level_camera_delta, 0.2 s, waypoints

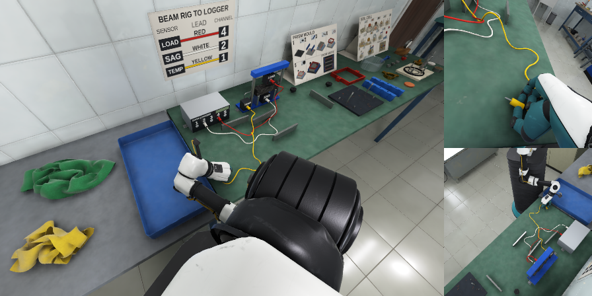R -6 707 417, -3 97 23, 99 0 14, 0, tips 18 38 104, 18 60 106, 6 44 69, -10 40 61, -21 40 55. Base. Head -55 51. Camera 703, 0 78 63, 100 0 0

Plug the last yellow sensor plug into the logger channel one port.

R497479507499500500500t500503498i501493497m500500497r500500498l500500498 B500501500 E501500
